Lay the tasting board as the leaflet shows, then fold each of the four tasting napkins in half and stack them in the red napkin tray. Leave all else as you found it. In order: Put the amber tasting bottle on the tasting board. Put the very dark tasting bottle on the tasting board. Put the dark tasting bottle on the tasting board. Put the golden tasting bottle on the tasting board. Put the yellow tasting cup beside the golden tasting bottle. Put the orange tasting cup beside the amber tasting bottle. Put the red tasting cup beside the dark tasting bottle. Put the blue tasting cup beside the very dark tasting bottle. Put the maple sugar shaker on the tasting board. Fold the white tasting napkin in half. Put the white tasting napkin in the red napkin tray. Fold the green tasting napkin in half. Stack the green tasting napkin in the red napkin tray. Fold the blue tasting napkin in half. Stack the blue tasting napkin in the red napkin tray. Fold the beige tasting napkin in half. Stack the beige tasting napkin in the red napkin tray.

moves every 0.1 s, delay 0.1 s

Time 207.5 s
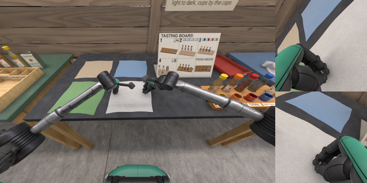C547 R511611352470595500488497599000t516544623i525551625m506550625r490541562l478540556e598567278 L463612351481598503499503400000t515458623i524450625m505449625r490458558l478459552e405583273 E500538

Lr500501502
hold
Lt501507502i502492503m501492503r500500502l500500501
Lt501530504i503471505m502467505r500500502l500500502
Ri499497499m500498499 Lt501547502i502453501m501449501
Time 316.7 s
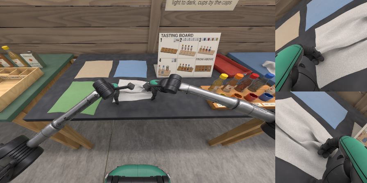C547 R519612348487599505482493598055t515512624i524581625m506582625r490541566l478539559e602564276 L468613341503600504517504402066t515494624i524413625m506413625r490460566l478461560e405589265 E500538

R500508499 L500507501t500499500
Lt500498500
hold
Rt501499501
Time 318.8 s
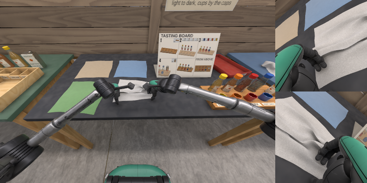C547 R519612348487599504482493598034t514514624i523564625m506562625r490541566l478539559e602564277 L468613342503600503517503402046t514494624i524433626m506433625r490460566l478461560e405589266 E500538

Ri500496500m500495500 Li500506500m500505500
Ri500495500m500495500 Li500506500m500506500
Ri500495500m500495500 Lt501491500i500506499m500501499
Ri500495500m500495500 Lt501491500i500506499
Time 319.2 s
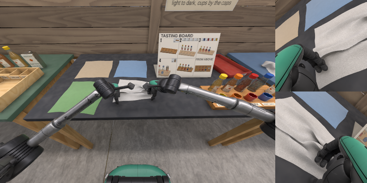C547 R519612348487599504482493598029t514513624i524559625m506556625r490541566l478539559e602564277 L468613342503600504517503402040t514494624i524441626m506436626r490460566l478461560e405589266 E500538

Ri500495500m500495500 Lt501490500i500505500
Ri500495500m500495500 Lt501490500i500504500
Ri500495500m500495500 L499507502i500505500
Ri500494499 Lt501490500i500505499
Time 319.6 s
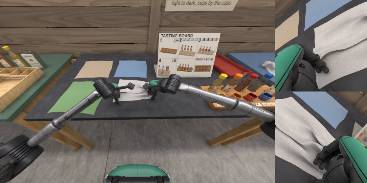C547 R519612348487599505482493598023t515513624i524553626m506550626r490541566l478539559e602564277 L468613342503600503517503402035t514491624i524447625m506436625r490460566l478461560e405589266 E500538

Rt501509500i500498499m500498499 Li500505499
Rt501519498i498495498m499494497r500500499l500500499 Lt501489500
Rt502530495i497491496m499489494r500500497l501500497
Rt504539490i496489495m498486492
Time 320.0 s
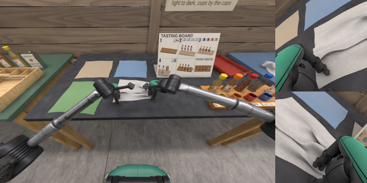C547 R519612348487599505482493598016t514515624i523545624m506546625r490541565l478539559e602564277 L468613342503600503517503402031t514491624i524453625m506436625r490460566l478461560e405589266 E500538

Rt503533490i497492496r500500497l501501497 Lt501489500
Rt503528490r500500497l501501498
Rt502529489m499493495l500500498 Lt501488500
Rt502530489r500500497l500500498
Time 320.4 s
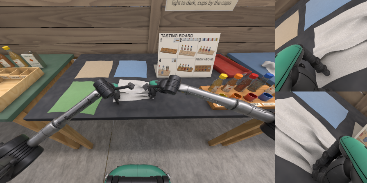C547 R519612348487599505482493598000t517528623i522540622m505539621r490541561l479540556e602564277 L468613341503600503517502402031t514490624i524453624m506436625r490460566l478461560e405589266 E500538

Rl500500498
Rt501529489r500501497l500501498 Lt500487500i500498501
Rt501529489l500501498
hold
Rr499501498l500501499 Lt501486499
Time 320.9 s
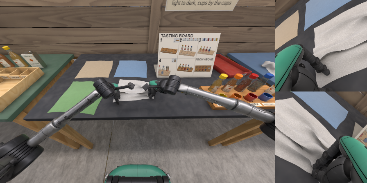C547 R518612348487599505482492598000t518530624i522541622m505540621r490541558l479541552e602564277 L468613341503600503517502402031t514490625i524452625m506436625r490460566l478461560e405589266 E500538

Rl500501499
Rr499501499
Rt502522490m500497498 Lt501486500
Rr500501500
hold
Lt501485499
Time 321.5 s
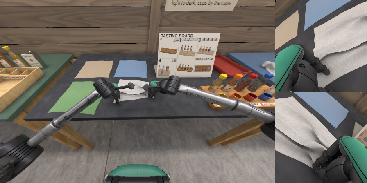C547 R519613348487599505482492598000t516537622i523543623m505536619r490543556l478542551e602564276 L468613341503600503517502401031t514490625i524451625m506436625r490460566l478461560e405589266 E500538

Lt501484499
hold
hold
Lt501484499
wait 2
Lt501483499i499503499m500502500
Lt502473496i497508497m500506498r500500498l501499498
Lt503461491i495513494m499511495r500500497l501500497
Lt504456488i495513494m499512495r500500497l501500497
Lt503469489i497507496m499510496r500500497l501500497
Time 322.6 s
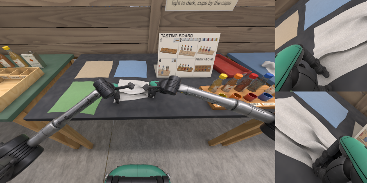C547 R519613348487599505482492598000t516537622i523543623m505536619r490543556l478542551e602564277 L468613341503600503517502401009t515475624i522459622m506442623r490460564l479461558e405589266 E500538

Lr500500497
Lt504478492m500504500r500500497l500500498
Li496510495m500503500r500500497l500500498
Lt505479492m500504500l500500498
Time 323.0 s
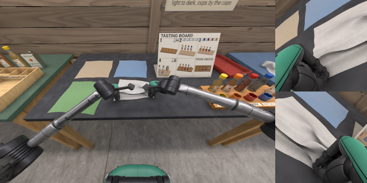C547 R519613348487599505482493598000t516537622i523543623m505536619r490543556l478542551e602564276 L468614342503600504517503402000t513461621i522457623m505451619r490460561l479461555e405589266 E500538

R501503502 L499502502t505479491m500505498r500499497l500499498
R501500502 L499500502
R501496502 L499496502t505479490l500499499
R501492501 L499492501m500505498r499499499l500499499
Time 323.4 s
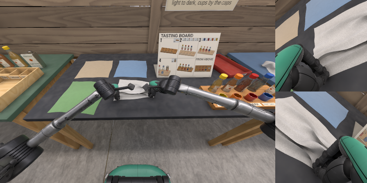C547 R519613348487599505482493598000t516537622i523543623m505536619r490543556l478542551e602564276 L468614341503600504517503402000t513460621i522456623m506452621r491459557l479460552e405589265 E500538

R500490499 L500490499
R500489499t501514495i496494497m500501501 L500489499r499499499l500499499
R500488499t501510497i497495498m500502502r500501499 L500488499t505479490r500499499
R500488500t501513495i497493497m500501501 L500488500t505478490m499506497r500498499
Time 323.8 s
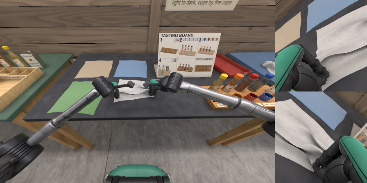C547 R519609348487599505482493598000t516537622i523544623m505536619r490543556l478542551e603563276 L467610341503600504518504402000t514460621i522456623m507452621r490458557l478459551e405588266 E500538

R500491500t502517493i498491495m500499499 L500492500i497508495
Rt502520491i498492495m500501498 Lr500499500
Rt503522490i498491495m500500498 Lt504482493i497507496m498504498r500499499l500499499
Lt502491496i499503498m498500500r500499498l500499498
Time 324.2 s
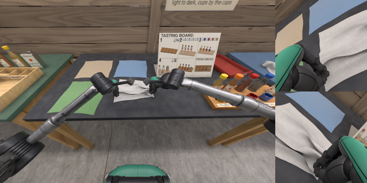C547 R519605348487599505482493598000t516537622i523544624m505537619r490544555l478542551e603561276 L467606341503600504517504402000t514459621i523455624m507452621r490457556l478458551e405587267 E500538

Rt502515494i496493496m500501500r500500499l500501499 Lt501500500i501500500m499496502
Rt500506497i500495497m500504502r500501498l500501498 Lt501506501i502498501m500494503
Rt499497500i502499499m500508504 Li501498501r500501502l501501502
Rt499491502i502501501m500509506 Lt500503502i501496501m500498502r500504512l501504511
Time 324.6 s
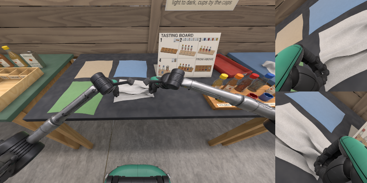C547 R519605348487599505482493598000t516540621i522548624m505540619r490544555l478543550e603561276 L467607341503600504517504402000t514461622i524452625m506449623r490456554l478457549e405587267 E500538

Ri501502501r500499502l501499502 Li500498501m500502501
Rm500505503r500498504l501498504
Rt499502501i501502501m501503501r500496512l501497510 L500500500t500497501
Rt500503501 Lt501497500m501501500
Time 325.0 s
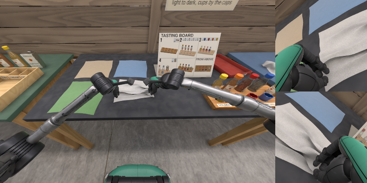C547 R519606348487599505482493598002t515532623i523550625m505548625r490543556l478542551e603561276 L467607341503600504517504402001t514464624i524448626m506448625r490460566l479461560e405587267 E500538

R499499501t500501500i500510500m501511500r500499507 L500500501t501501500i500493500m501494500
R498497506501502501500t500493501i501514500m500515500 L499498506502502500500t501508500i500488500m500488500
R496496511503503501500t500488501i501518500m500515500 L498497510504504500500t500513501i501484500m500484500
R495495513503503501500t500484500i499517499m500518500 L498496511504505500500t500516500i500483500m500483500
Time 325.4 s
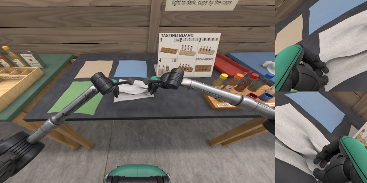C547 R519605349486599506483492598011t515532624i524558626m506559625r490540566l479539559e602562277 L467606342503600505516505401006t515465624i524444626m506443625r490460566l479461560e405587268 E500538

R495495513503504501500t500483500i499518499m500519500 L498496511504505501500t500517500i499484500m500482500
R496494513504504501500t500482500i499518500m500520500 L498496512504504501500t500518500i499481500m500482500
R496495512504503501500t500482500i500519500m500518500 L498497512505504500500t500518500i500481499m500482500
R495495512503503501500t500482500i500517500m500518500 L497496511505505500500t500518500i500481499m500483500
